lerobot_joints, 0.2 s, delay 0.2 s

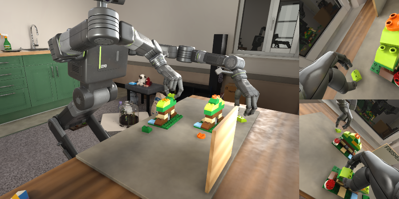R joints 115 9 -105 112 63 -80 104, 452 56 863, 0 0 -100, 100 7 0, 26, tips 15 27 124, 23 67 125, 5 67 125, -10 43 56, -22 41 51. L joints 92 27 -85 45 97 -51 -21, 727 210 802, 0 0 -100, -83 56 0, 41, tips 15 -18 124, 24 -74 125, 6 -75 126, -10 -40 66, -22 -39 60. Torso joints 187. Base. Camera 880 -691 1117, -57 76 -31, 80 60 1
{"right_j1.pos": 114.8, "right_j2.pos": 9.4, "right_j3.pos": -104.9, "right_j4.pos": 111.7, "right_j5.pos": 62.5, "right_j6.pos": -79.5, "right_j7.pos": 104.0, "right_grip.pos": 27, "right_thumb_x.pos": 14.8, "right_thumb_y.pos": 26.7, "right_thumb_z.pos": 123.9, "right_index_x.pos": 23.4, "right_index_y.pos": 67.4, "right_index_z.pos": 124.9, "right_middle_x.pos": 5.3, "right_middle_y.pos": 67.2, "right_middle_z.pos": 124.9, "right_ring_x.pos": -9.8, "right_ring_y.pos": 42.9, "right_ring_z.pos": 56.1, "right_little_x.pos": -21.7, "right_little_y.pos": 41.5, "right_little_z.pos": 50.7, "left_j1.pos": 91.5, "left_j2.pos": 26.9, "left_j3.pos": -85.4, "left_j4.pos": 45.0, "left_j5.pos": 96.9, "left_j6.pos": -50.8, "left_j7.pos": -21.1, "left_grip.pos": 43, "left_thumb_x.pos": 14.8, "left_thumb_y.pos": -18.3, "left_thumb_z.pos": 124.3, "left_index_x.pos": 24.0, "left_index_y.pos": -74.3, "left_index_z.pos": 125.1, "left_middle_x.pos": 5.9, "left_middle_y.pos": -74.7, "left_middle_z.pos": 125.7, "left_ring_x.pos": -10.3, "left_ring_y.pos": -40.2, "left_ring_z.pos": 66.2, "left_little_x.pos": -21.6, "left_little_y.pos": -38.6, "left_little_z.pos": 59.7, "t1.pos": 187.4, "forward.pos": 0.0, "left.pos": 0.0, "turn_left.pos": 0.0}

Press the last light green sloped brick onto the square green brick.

{"right_j1.pos": 114.9, "right_j2.pos": 9.7, "right_j3.pos": -105.1, "right_j4.pos": 112.1, "right_j5.pos": 62.4, "right_j6.pos": -79.2, "right_j7.pos": 103.8, "right_grip.pos": 11, "right_thumb_x.pos": 17.3, "right_thumb_y.pos": 57.7, "right_thumb_z.pos": 112.0, "right_index_x.pos": 21.6, "right_index_y.pos": 51.7, "right_index_z.pos": 119.9, "right_middle_x.pos": 5.1, "right_middle_y.pos": 51.5, "right_middle_z.pos": 118.7, "right_ring_x.pos": -10.0, "right_ring_y.pos": 42.7, "right_ring_z.pos": 56.0, "right_little_x.pos": -21.4, "right_little_y.pos": 41.5, "right_little_z.pos": 50.6, "left_j1.pos": 90.9, "left_j2.pos": 26.7, "left_j3.pos": -85.3, "left_j4.pos": 44.7, "left_j5.pos": 96.7, "left_j6.pos": -50.3, "left_j7.pos": -21.3, "left_grip.pos": 43, "left_thumb_x.pos": 14.9, "left_thumb_y.pos": -17.5, "left_thumb_z.pos": 124.3, "left_index_x.pos": 24.0, "left_index_y.pos": -74.1, "left_index_z.pos": 125.1, "left_middle_x.pos": 5.9, "left_middle_y.pos": -75.5, "left_middle_z.pos": 125.7, "left_ring_x.pos": -10.3, "left_ring_y.pos": -40.2, "left_ring_z.pos": 66.2, "left_little_x.pos": -21.3, "left_little_y.pos": -38.6, "left_little_z.pos": 59.8, "t1.pos": 187.3, "forward.pos": 0.0, "left.pos": -0.1, "turn_left.pos": 0.0}
